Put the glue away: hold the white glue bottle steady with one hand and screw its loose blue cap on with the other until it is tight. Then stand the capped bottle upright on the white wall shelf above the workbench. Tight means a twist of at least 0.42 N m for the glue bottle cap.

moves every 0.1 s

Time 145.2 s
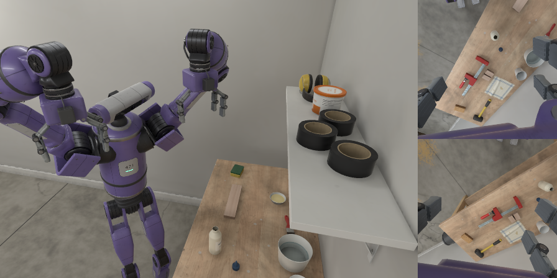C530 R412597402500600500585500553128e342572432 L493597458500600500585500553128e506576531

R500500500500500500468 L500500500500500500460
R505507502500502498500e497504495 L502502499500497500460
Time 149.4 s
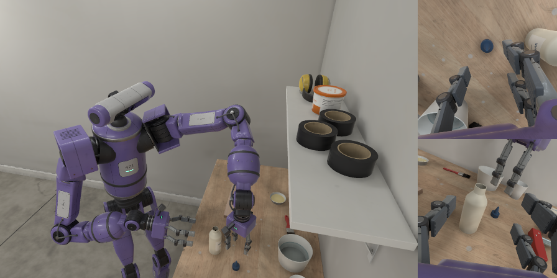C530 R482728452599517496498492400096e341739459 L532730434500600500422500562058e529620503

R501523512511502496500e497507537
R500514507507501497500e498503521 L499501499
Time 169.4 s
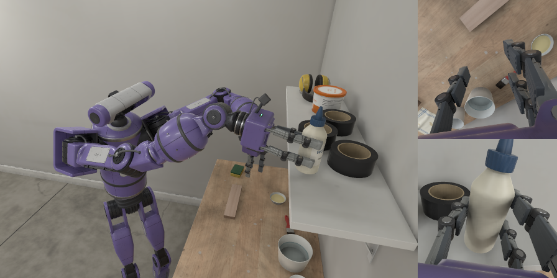C530 R564585392591514462461500408053e437622430 L551688507500600500561500579060e518629584

R509511497
R503510498
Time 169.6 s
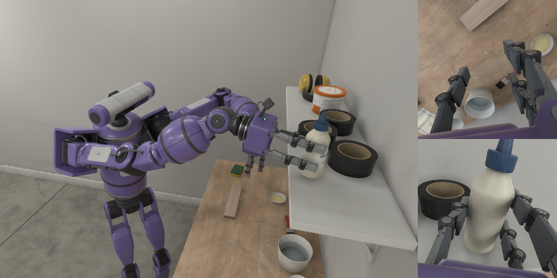C530 R565588392591514461461500408053e438622431 L551688507500600500561500579060e518629584

R500508499
R499507500
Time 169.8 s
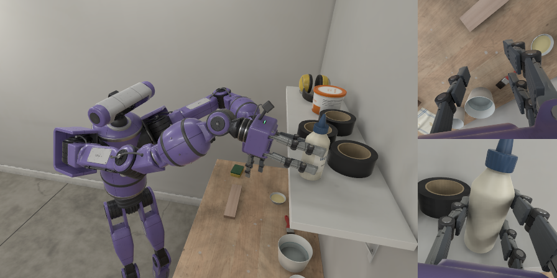C530 R565590392591514461461500408053e438624430 L551688507500600500561500579060e518629584

R500506500
hold
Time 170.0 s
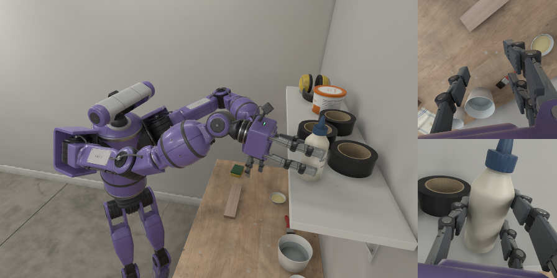C530 R565590392591514461461500408053e438625429 L551688507500600500561500579060e518629584

R500502500
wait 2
R501502500500500500530
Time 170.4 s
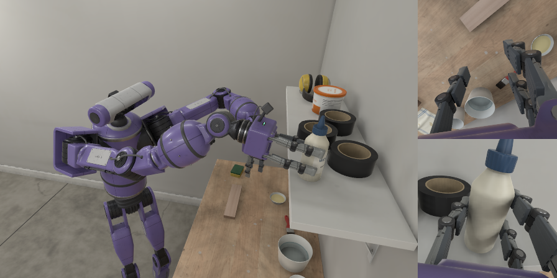C530 R565590392591514461461500408053e438626429 L551688507500600500561500579060e518629584

hold
hold
